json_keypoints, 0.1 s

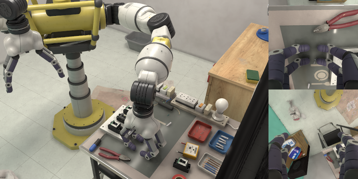R 642 -130 262, 0 0 -100, -30 95 0, 202, tips 29 -117 235, 29 116 235, -29 116 235, -29 -116 235. L 934 318 1, 0 0 -100, -75 -66 0, 26, tips 29 26 210, 29 -25 211, -29 -26 211, -29 25 211. Camera 1656 153 956, -76 14 -63, 18 98 -1
{"right": {"points": [642.3, -130.2, 382.3, 675.4, -235.9, 262.3, 609.2, -24.3, 262.4], "thumb": [29.5, -116.6, 234.6], "index": [29.5, 116.4, 234.7], "middle": [-29.5, 116.4, 234.7], "ring": [-29.5, -116.4, 234.7]}, "left": {"points": [934.5, 318.7, 120.7, 917.3, 303.0, 0.8, 951.5, 333.5, 0.6], "thumb": [29.5, 25.9, 210.2], "index": [29.5, -25.5, 210.6], "middle": [-29.5, -25.5, 210.5], "ring": [-29.5, 25.4, 210.5]}}

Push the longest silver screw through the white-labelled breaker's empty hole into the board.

{"right": {"points": [642.4, -130.1, 382.3, 675.5, -235.9, 262.2, 609.2, -24.3, 262.3], "thumb": [29.5, -116.6, 234.7], "index": [29.5, 116.3, 234.7], "middle": [-29.5, 116.3, 234.7], "ring": [-29.5, -116.3, 234.7]}, "left": {"points": [935.7, 318.7, 119.1, 922.5, 306.2, -0.8, 948.7, 330.3, -0.9], "thumb": [29.5, 21.1, 210.2], "index": [29.5, -20.6, 210.6], "middle": [-29.5, -20.6, 210.5], "ring": [-29.5, 20.5, 210.5]}}
